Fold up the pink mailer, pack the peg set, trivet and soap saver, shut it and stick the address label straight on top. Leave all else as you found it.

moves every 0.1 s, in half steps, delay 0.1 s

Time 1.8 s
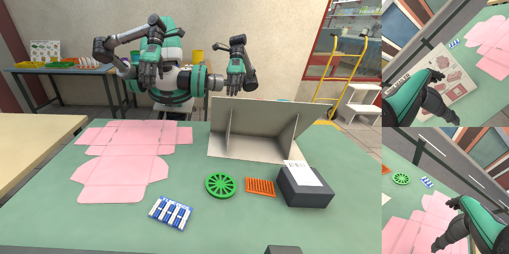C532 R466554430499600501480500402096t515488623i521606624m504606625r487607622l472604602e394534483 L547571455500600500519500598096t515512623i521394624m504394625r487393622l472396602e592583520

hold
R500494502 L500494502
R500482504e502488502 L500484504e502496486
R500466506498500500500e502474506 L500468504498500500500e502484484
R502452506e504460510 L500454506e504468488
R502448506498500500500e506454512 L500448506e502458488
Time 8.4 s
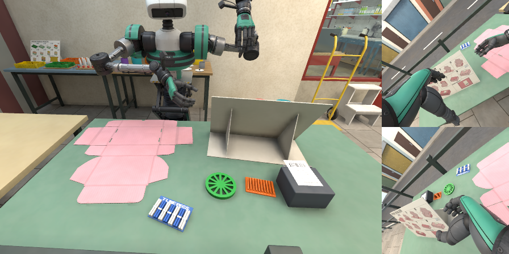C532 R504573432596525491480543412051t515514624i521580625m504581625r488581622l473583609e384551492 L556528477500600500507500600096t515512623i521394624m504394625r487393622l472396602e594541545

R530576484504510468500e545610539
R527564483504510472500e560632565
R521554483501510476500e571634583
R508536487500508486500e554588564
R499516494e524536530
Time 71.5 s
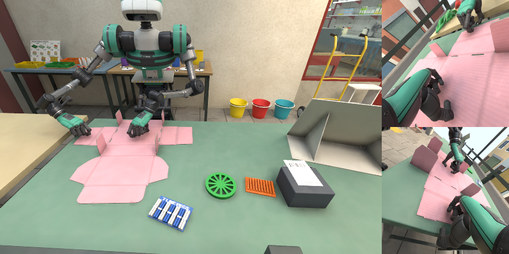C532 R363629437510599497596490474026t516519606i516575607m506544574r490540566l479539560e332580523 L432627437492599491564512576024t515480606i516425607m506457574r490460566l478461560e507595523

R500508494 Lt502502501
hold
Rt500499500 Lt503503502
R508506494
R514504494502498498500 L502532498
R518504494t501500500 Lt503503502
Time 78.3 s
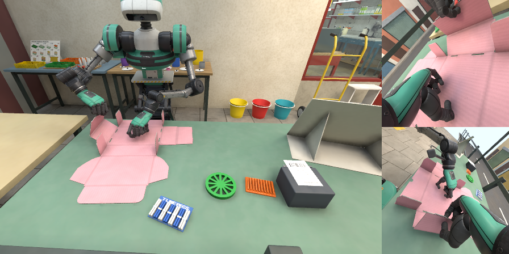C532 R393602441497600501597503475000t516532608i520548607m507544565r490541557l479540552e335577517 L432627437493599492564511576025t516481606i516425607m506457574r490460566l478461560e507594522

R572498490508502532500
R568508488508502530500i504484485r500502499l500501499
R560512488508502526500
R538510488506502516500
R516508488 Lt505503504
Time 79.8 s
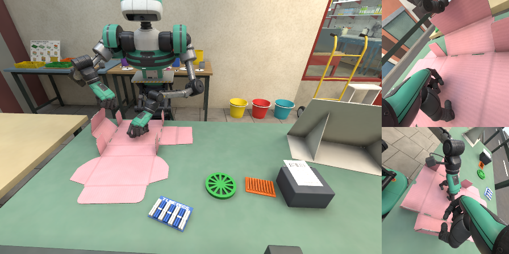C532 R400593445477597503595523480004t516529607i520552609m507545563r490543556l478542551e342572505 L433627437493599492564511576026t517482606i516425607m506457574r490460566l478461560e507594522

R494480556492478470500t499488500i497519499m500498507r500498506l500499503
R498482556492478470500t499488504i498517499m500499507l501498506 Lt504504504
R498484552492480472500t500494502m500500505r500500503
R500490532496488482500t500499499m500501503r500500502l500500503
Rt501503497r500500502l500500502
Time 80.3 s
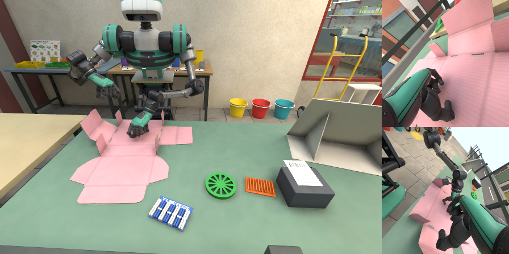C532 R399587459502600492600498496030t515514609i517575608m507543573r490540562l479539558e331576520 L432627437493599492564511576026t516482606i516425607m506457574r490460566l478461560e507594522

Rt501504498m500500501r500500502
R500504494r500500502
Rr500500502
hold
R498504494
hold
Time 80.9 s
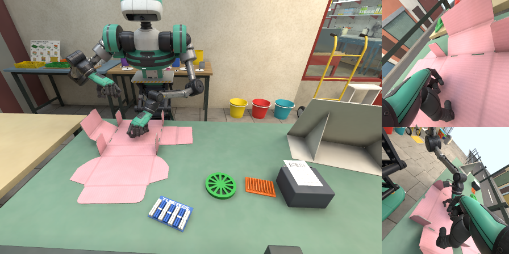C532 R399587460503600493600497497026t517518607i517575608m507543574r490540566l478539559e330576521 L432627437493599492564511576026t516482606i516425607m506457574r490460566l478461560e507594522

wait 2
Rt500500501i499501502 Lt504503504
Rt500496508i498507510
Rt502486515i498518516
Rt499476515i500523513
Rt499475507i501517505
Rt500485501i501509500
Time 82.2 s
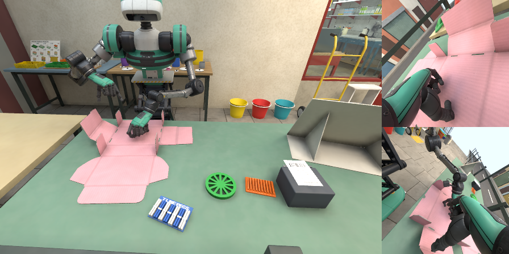C532 R399587459503600493600497497071t515489623i515605624m507543574r490540566l478539559e330576521 L432627437493599492564511576026t516482606i516425607m506457574r490460566l478461560e507594522

R506528520498496502500t500516501i500488501 L502494504500502500500t502522516i499486517
R506530524t500513500i500493499 L504498506502506498500t503525514i500492512
R508530526498498504500t500511500 L508508506504510498500t502525507i500495505
R508530526498498504500t500513500i500494499 L510518508506512496500t503524501
R508530524498496504500t500512500i500489500 L510520506506512496500t501522497i500498500
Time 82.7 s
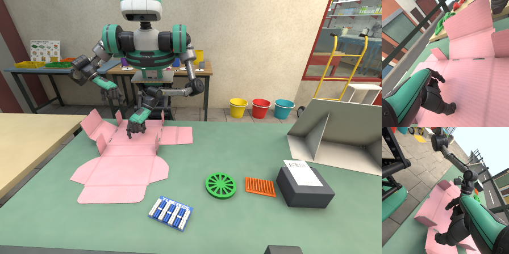C532 R400594464502600491600498499042t515509624i515590626m507543574r490540566l478539559e328578526 L432622437493599493567510574041t519489626i515409625m506457574r490460566l478461560e507593519

R508530522t500510500i500488500 L510516504504512496500t500519496
R506528516498498502500t500507500i500488500 L508510502504512498500t498515496
R504522508t500501500i500489500 L506504502502512498500t497508497
R500518502t500502500i500495500 L504496502502512498500t497502499
R500518500i500497499 L504492502504512496500t497495501
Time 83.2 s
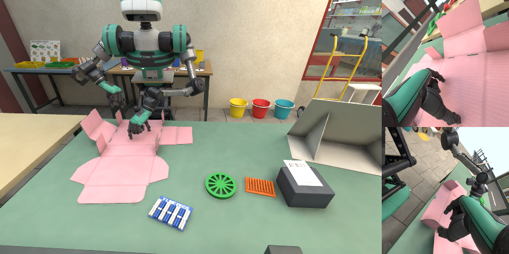C532 R402601469500599489600501501020t515523624i515572626m507543574r490540566l478539559e327579531 L433623437497600498575504566065t518512622i515407625m506457574r490460566l478461560e508591517

R500520502t501512497i501489497m500500498r500500498l501500499 L502492500504512496500t498490502
R500520502t500502500i500498500m499500500r500500501l501500500 L502492500504512496500t499490502
R500520500t501508498i501492499m500500499r500500499l500500499 L502500500
R500518500t499495501i499504501m500500502r500500501l500500501 L502510500502504498500
R500518500t500495501i499504501 L500520500t500498500
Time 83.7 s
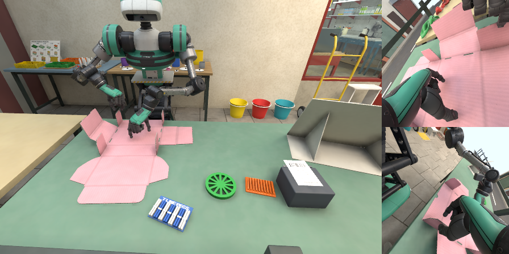C532 R401605469500599489600501501010t515529624i516565625m506543573r490540566l479539559e327580533 L434622438500600500581500559055t515501624i515407625m506457574r490460566l478461560e508589514

R500518500 L500524500
R500520500 L500530502500500500500
R500520498 L502538502
R500520496 L502542502i501497500
R500520496 L504542502
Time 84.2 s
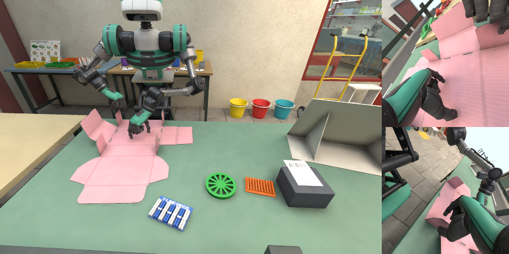C532 R402610470500599489600501501016t515525624i515569625m506543575r490540566l479539560e327580535 L433623437498600499581502558052t515500624i514409625m506457574r490460566l478461560e508589514

R500518496 Li501495500
hold
Li501494500
Lt499498501
Lt499497501i501493499
Li501492499
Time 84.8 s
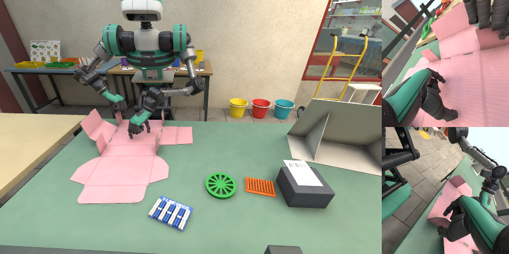C532 R402613470499599489600501501016t515524624i515569625m506543575r490540566l479539560e327581535 L433623437498600498581503558052t515501624i515410626m506457574r490460566l478461560e508589514

hold
R500500492 Li501491499
Lt499497500
Li502491499
Li502490498
hold
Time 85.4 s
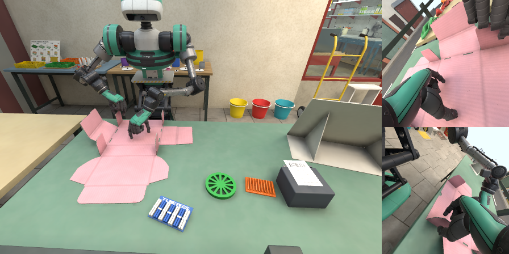C532 R402613469499599489600501501016t515524624i515569625m506543575r490540566l479539560e327581535 L434623437498600499581502558052t515500624i515409626m506457574r490460566l478461560e508589514

R498502494t500504500i500497500 Li501490498
R498500496t500506500i500495500 L504536502i500496500
R498498496t500506500i500494500 L506532504i500497500
R496500496t500505500i501494500 Lt499496501i500498500
Rt500504500i501494500 Lt499496501i501500500
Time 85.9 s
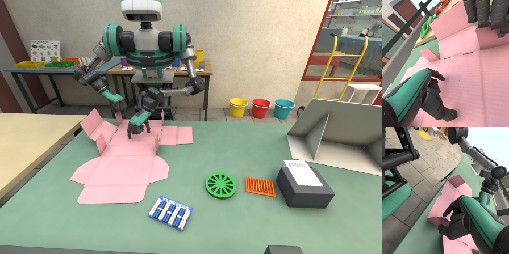C532 R401612469500599489600501501009t515530625i515564626m506543575r490540566l479539560e327581535 L433624438499600500581501558056t515500624i516402625m506457574r490460566l478461560e507589514

Rt500504500i501494500 Li500501501
Rt499505500i500494500 Li500502501
Rt499505500i500494500 Lt500495500i500506501
Rt500505500i501494500 Lt501489501i500513502m500500498r500499498l500500498
R498504496t501505500 Lt501482500i500521501m500500497r500500497l501500497
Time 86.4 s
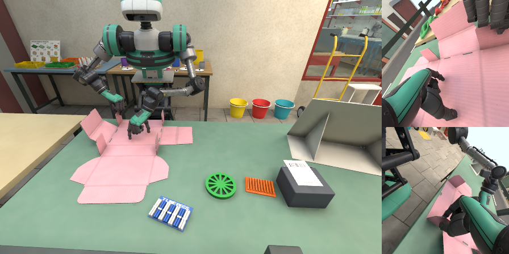C532 R401612469500599489600501501000t515537625i516555626m506543575r490540566l479539560e327581535 L433624438499600500581501558056t514500624i515402625m506457574r490460566l478461560e508589514

Rt500502499 Lt501479500i501524501m500500497r500500497
Rt501509497i501491497m500500498r500500499l500500499 Li501523501m500500497r500500497l501499497
R500502494t502517493i503484493m500500497r500500497l500500497 Lt501484501i501518501m500500497r500500497
R500498488t502522491i503481491m500500497l501500497 Lt501490501i501512501m500500497r500500497l500500498
R500492480t502522491m500500497r500500497 Lt501494501i501508501m500500497r500500497l500500498
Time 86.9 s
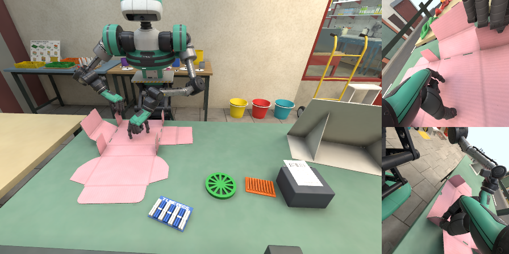C532 R401612469500599489600501501000t515538625i520550625m506543573r490540565l479539558e327581535 L433623437498600499581502558049t515496624i514408626m506456570r490460562l479460555e508589514

R498486468m500500497r500500497l501501498 Lt501496500i501506500m500500497l500500498
R498484456m500500497l500500498 Lt501498500i501504500r500499498l500499499
R498488444m500500497r500500497l500500498 Lt501499500i501503500m500499500r500498500
R496494438500500500500m500500497l500500498 L506534502t501500501i501503501m500500502r500499501l500500501
R496504436t501520492m500500497r500501497l500501498 Lt501501500i501502501m500500503r500500503l500501502
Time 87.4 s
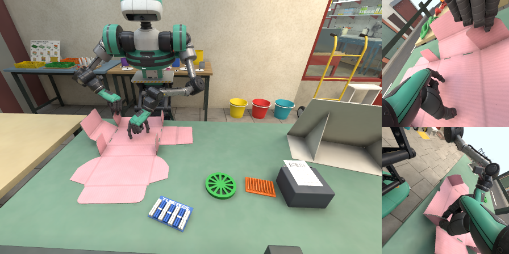C532 R401609462500599490600500501000t517539624i518551625m506543568r490540561l479540555e330581529 L433623437499600499581501558049t515496624i515407625m506456566r490459558l479459553e507589514

R496514438 Lm500500503l500501503
R496524442i502482492m500501497r500501498l500501498 Lt500502500i500501500m500500503r500500503
R496530446 Ll501500502
R498534456 Lm500500502r500501502
R500536466t501521491m500501499r499501499l500501499 Ll500500501
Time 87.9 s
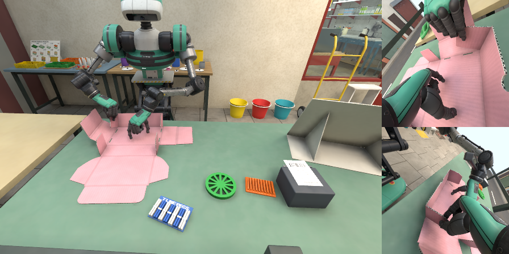C532 R400611449500599490600500501000t517538624i517551625m506544563r490541557l478541552e336581520 L433623437499600499581501558049t515496624i515407625m506456570r490459563l479461556e507589514

R500534476500500500500 Lm500500501l500500501
R498532484t500520492r500501499 Lt500502500m500500501r500500501
R498524490
Lm500500501l500500501
hold
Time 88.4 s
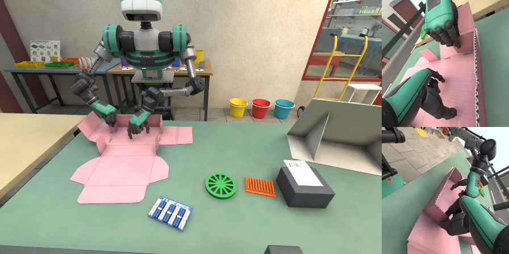C532 R400616444500599489600500501000t516539624i517551625m506545563r490542556l478542551e339582518 L433623437499600499581501558049t515497625i515408625m506456572r491460564l479461558e507589514

hold
R500512498t500510496i502490496
R500508496t500501500i500499500
R500506496t500499500i500501500
R500504492t500499500i500501500
R500496464498500500500t500498500i500501500
R500490430496500500500t500498500i500504500
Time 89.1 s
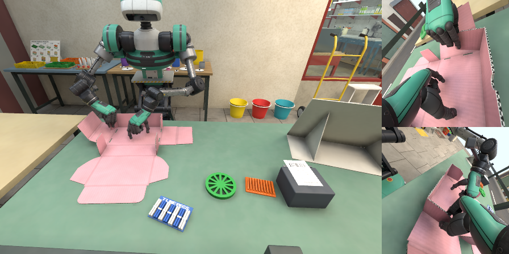C532 R400616444500599490600500501000t517536625i517552626m506545562r490542556l478542551e339582518 L433623437499600499581501558050t515497625i514408625m506456573r491460565l478461559e507589514

R500488414496500500500t499492499i498515499m500499504r500500503l500499503
R500490414496500500500t499489500i498518500m500498507r500499504
R498494422496500500500t499492500i499513499m500497505r500498507l501498506
R500496428496500500500m500500505l500499503
R500498430496500500500m500501505r500500504l500500503
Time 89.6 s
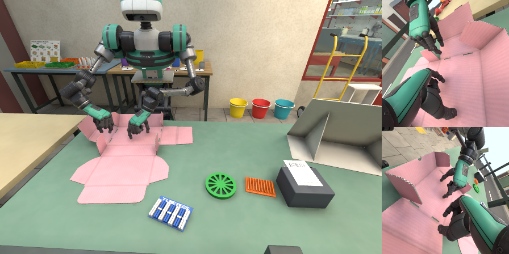C532 R400614425500599486600500501013t515526624i515567625m507543568r490541561l478540555e348577505 L433623437499600499581501558050t515497624i515408625m506456573r491460565l478461559e507589514

R500498428496500500500r500500502l500500502
R498500428496500500500r500500502
R500500434496500500500m500500501
R500502456l500500501
hold
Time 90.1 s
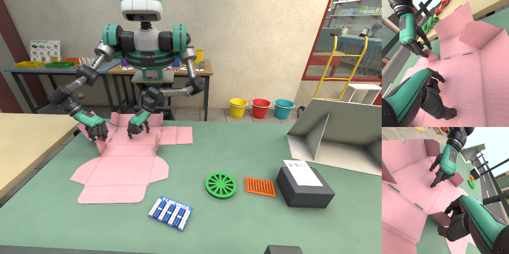C532 R400613408500599484600500502015t515525624i515568625m507544573r490540565l478540558e360567493 L433623437499600499581501558050t515497624i515408625m506456573r491460565l478461559e507589514

Rl501499501
hold
R500502496
hold
R502502496t500505500i500495500
R504500498
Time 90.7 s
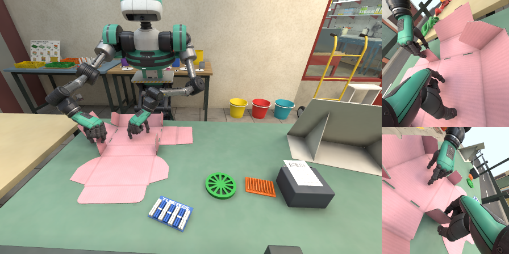C532 R400613406500599483600500501015t515526624i515568625m507544574r490540566l479539559e361565492 L433623437499600499581501558050t515497624i515408625m506456573r491460565l478461559e507589514

R506500500t500505500i500495500
R508502500t499504500i500494500
R506504500t499504500i500495500
Rt500504500i501494500
Rt501504500i501494500
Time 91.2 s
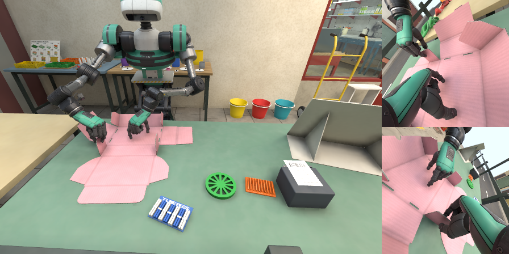C532 R402612407500598483600500502003t515533624i516559626m507544574r490540566l479539559e361566492 L433623437499600499581501558050t515497624i515408625m506456573r491460565l478461559e507589514

R500504496t500505500i500494500
Rt500505500i501494499
Rt500505500
Rt500503499i501495499
R500504496t501511496i502488496m500500498r500500498l500500498
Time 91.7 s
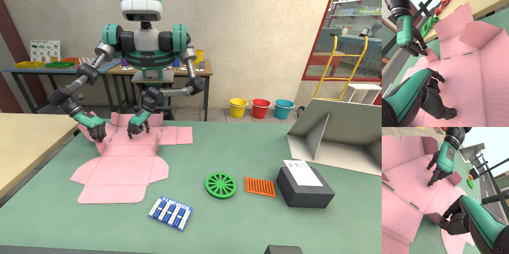C532 R402612407500598483600500501000t515538625i517553626m507544574r490540566l479539559e361566492 L433623437499600499581501558050t515497624i515408625m506456573r491460565l478461559e507589514

R502502500498500500500t502517493i503481492m500500497r500500497
R502496508t502520492i503480491m500500497l501500497
R500490522496500500500t502520492i503479491m500500497r500500497
R500486534494500500500m500500497r500500497l501501497
R500488546492500500500m500500497
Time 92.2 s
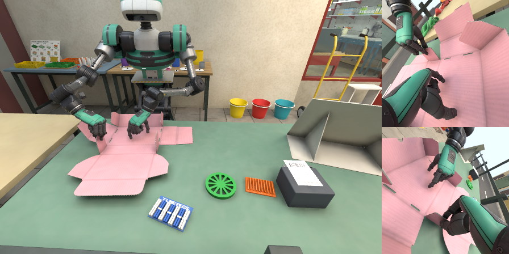C532 R402611410500598480600500501000t515539624i517552626m507544569r491540562l479539556e358569495 L433623437499600500582501558050t515497624i515408625m506456573r491460565l478461559e507589514

R502492552492500500500t503520492m500500497r500500497l500500498
R502498556492498500500m500500497l500500498
R502506558492498500500m500500497r499501497l500500498
R502514556492498500500
R504522550494500500500t505520492m500501498l500501499
